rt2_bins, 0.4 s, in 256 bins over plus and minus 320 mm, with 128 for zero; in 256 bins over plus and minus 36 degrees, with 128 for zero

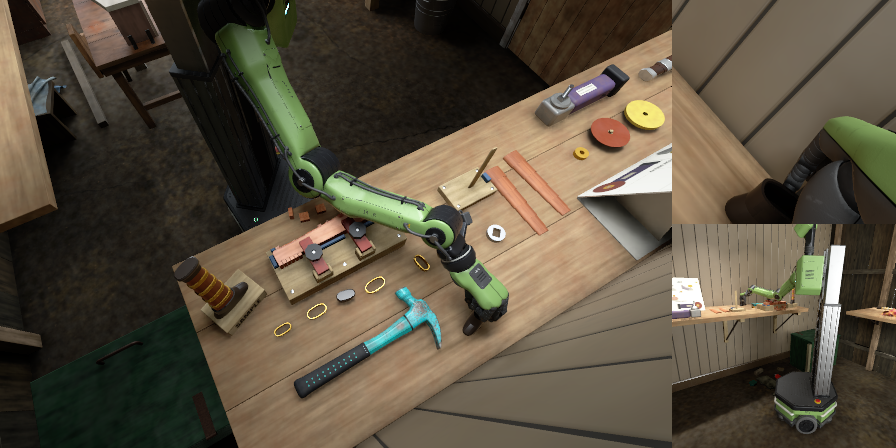R 657 -567 854, 20 -32 -93, 78 -52 35, 16, tips 15 25 124, 15 68 125, 6 44 67, -10 41 59. Base. Camera 390 -784 1623, -9 42 -90, 98 18 -1

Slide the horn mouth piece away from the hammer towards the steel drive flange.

0 129 133 128 104 141 154 253 128 128 128 128 128 128 128 128 128 128 128 128 128 128 128
